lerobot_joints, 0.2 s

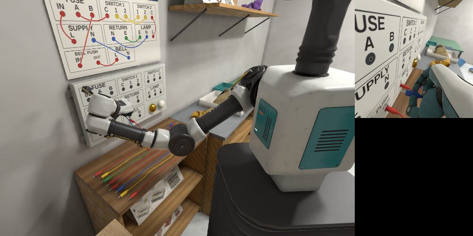R joints 50 -4 65 -67 -112 111, 555 -359 1034, 25 -48 -84, -60 -76 25, 2, tips 18 34 106, 18 56 108, 7 46 63, -10 43 56, -22 41 51. Torso joints 339. Base. Camera 320 383 1404, -4 -88 -47, -100 4 0
{"j1.pos": 49.6, "j2.pos": -3.7, "j3.pos": 65.2, "j4.pos": -66.9, "j5.pos": -111.5, "j6.pos": 110.5, "grip.pos": 2, "thumb_x.pos": 17.5, "thumb_y.pos": 34.4, "thumb_z.pos": 106.4, "index_x.pos": 18.5, "index_y.pos": 56.2, "index_z.pos": 108.4, "middle_x.pos": 6.5, "middle_y.pos": 45.5, "middle_z.pos": 62.7, "ring_x.pos": -9.8, "ring_y.pos": 42.5, "ring_z.pos": 55.9, "little_x.pos": -21.8, "little_y.pos": 41.5, "little_z.pos": 51.1, "t1.pos": 338.6, "forward.pos": 0.0, "left.pos": 0.0, "turn_left.pos": 0.0}

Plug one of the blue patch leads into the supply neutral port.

{"j1.pos": 52.6, "j2.pos": -1.8, "j3.pos": 58.2, "j4.pos": -64.2, "j5.pos": -110.3, "j6.pos": 114.5, "grip.pos": 0, "thumb_x.pos": 18.5, "thumb_y.pos": 41.3, "thumb_z.pos": 103.3, "index_x.pos": 19.6, "index_y.pos": 49.3, "index_z.pos": 104.4, "middle_x.pos": 6.5, "middle_y.pos": 45.1, "middle_z.pos": 63.0, "ring_x.pos": -10.1, "ring_y.pos": 42.0, "ring_z.pos": 56.3, "little_x.pos": -21.3, "little_y.pos": 41.2, "little_z.pos": 51.7, "t1.pos": 338.6, "forward.pos": 0.0, "left.pos": 0.0, "turn_left.pos": 0.0}
